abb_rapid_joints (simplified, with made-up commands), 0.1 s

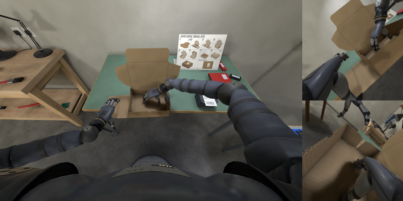R joints 71 20 -104 65 118 -38 -62, 548 -10 835, 1 2 -100, 5 100 2, 96, tips 15 -9 123, 21 102 125, 4 103 125, -12 102 122, -27 100 104. L joints 12 67 -62 130 -29 -49 90, 422 221 902, 43 -8 -90, -89 17 -44, 96, tips 15 37 106, 21 -130 107, 4 -130 108, -13 -131 105, -30 -124 84. Torso joints 775. Base. Head 0 55. Camera 116 -1 1476, 57 0 -82, 0 -100 0
T_ROB_R: MoveAbsJ [70.5,19.9,-104.1,65.4,118.1,-37.8,-62.1], v10, fine, tool0;
T_ROB_R: g_MoveTo 95.9;
T_ROB_R: Set_thumb [15.1,-8.5,123.4];
T_ROB_R: Set_index [21.2,102.2,125.1];
T_ROB_R: Set_middle [4.1,102.6,124.8];
T_ROB_R: Set_ring [-12.5,102.5,121.5];
T_ROB_R: Set_little [-27.5,100.3,104.5];
T_ROB_L: MoveAbsJ [12.0,67.4,-61.8,129.7,-28.6,-49.0,89.7], v10, fine, tool0;
T_ROB_L: g_MoveTo 96.0;
T_ROB_L: Set_thumb [15.0,36.6,105.8];
T_ROB_L: Set_index [21.2,-129.7,106.9];
T_ROB_L: Set_middle [4.3,-130.2,108.3];
T_ROB_L: Set_ring [-12.6,-130.8,104.6];
T_ROB_L: Set_little [-30.5,-124.4,84.2];
Set_torso [775.0];
Set_base [0.0,0.0,0.0];
Set_head [-0.3,55.2];

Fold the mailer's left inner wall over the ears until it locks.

T_ROB_R: MoveAbsJ [69.2,18.3,-104.7,62.4,118.1,-38.4,-62.6], v150, fine, tool0;
T_ROB_R: g_MoveTo 93.6;
T_ROB_R: Set_thumb [16.7,-4.4,124.4];
T_ROB_R: Set_index [21.1,102.5,126.0];
T_ROB_R: Set_middle [1.9,105.6,126.0];
T_ROB_R: Set_ring [-12.5,102.7,121.5];
T_ROB_R: Set_little [-27.8,101.9,104.2];
T_ROB_L: MoveAbsJ [-0.2,69.0,-60.8,123.6,-56.9,-46.1,110.3], v500, fine, tool0;
T_ROB_L: Set_thumb [15.1,36.6,105.6];
T_ROB_L: Set_index [21.3,-129.7,106.9];
T_ROB_L: Set_middle [4.3,-130.3,108.3];
T_ROB_L: Set_ring [-12.6,-130.1,104.8];
T_ROB_L: Set_little [-30.7,-125.2,83.1];
